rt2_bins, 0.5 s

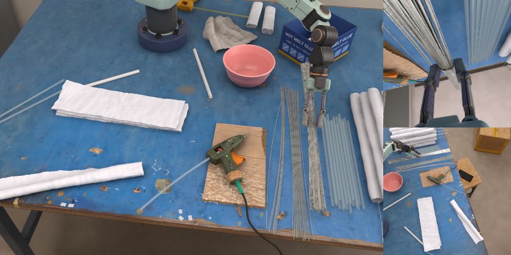R 574 -196 84, 23 -54 -81, 93 38 2, 22. Camera 656 -923 786, -34 58 -74, 86 51 0

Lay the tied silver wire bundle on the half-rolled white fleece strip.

0 61 65 137 127 124 82 255
